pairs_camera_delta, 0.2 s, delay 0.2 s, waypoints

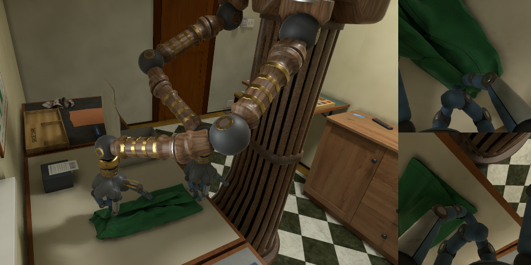R -6 266 1115, -10 88 46, 51 44 -74, 0, tips 0 -8 178, 146 0 157, 0 11 179, 26 0 113. L -324 297 1001, -9 88 46, 51 44 -74, 1, tips 0 7 176, 146 0 157, 0 -14 180, 26 0 113. Base. Camera 1568, 9 -88 -47

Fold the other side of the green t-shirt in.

R: position x=+0 y=+2 z=+0 thumb thumb_x=+0 thumb_y=+6 thumb_z=-5 index index_x=-1 index_y=+0 index_z=+1 middle middle_x=+0 middle_y=-9 middle_z=-4 ring ring_x=+0 ring_y=+0 ring_z=-1 | L: position x=-3 y=-5 z=+4 rotation rx=+0.2 ry=+0.3 rz=+0.3 grip=-1 thumb thumb_x=+0 thumb_y=-4 thumb_z=-2 index index_x=+0 index_y=+0 index_z=+0 middle middle_x=+0 middle_y=+11 middle_z=-6 ring ring_x=+0 ring_y=+0 ring_z=-1 | base forward=+0 left=+0 turn_left=+0.0
